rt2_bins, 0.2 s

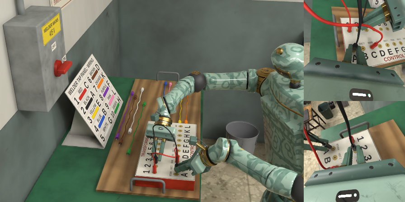R 680 32 99, 32 65 -69, 90 -45 0, 14. L 612 108 99, 61 -48 -63, -62 -78 0, 14. Base. Camera 950 1194 993, -18 -86 -48, -98 20 1

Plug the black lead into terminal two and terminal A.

0 128 128 122 128 128 128 255 128 128 122 128 128 128 255 128 128 128
